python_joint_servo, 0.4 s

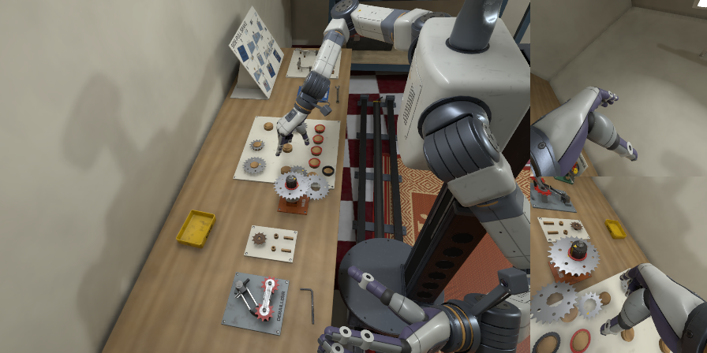R joints 78 50 -104 126 41 -52 60, 440 -95 121, -6 4 -100, 83 56 -2, 67, tips 15 -9 123, 15 101 125, 6 43 74, -10 40 66, -21 38 60. L joints -44 13 81 135 114 -22 30, 257 538 448, 95 -30 14, -24 -91 -35, 96, tips 15 12 123, 21 -106 124, 4 -106 125, -13 -107 122, -28 -104 102. Torso joints 778. Base. Camera 287 715 890, 21 -64 -74, -97 -21 -9
right.servo_j([1.365, 0.877, -1.809, 2.204, 0.719, -0.900, 1.046])
right.gripper.move(0.067)
right.move_thumb(0.015, -0.009, 0.123)
right.move_index(0.015, 0.101, 0.125)
right.move_middle(0.006, 0.043, 0.074)
right.move_ring(-0.010, 0.040, 0.066)
right.move_little(-0.021, 0.038, 0.060)
left.servo_j([-0.765, 0.222, 1.414, 2.352, 1.986, -0.389, 0.516])
left.gripper.move(0.096)
left.move_thumb(0.015, 0.012, 0.123)
left.move_index(0.021, -0.106, 0.124)
left.move_middle(0.004, -0.106, 0.125)
left.move_ring(-0.013, -0.107, 0.122)
left.move_little(-0.028, -0.104, 0.102)
torso.move(0.778)
base.move(0.000, 0.000, 0.000)

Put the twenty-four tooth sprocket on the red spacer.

right.servo_j([1.370, 0.902, -1.849, 2.212, 0.705, -0.828, 0.908])
right.gripper.move(0.058)
right.move_thumb(0.015, -0.004, 0.125)
right.move_index(0.015, 0.099, 0.126)
right.move_little(-0.021, 0.039, 0.060)
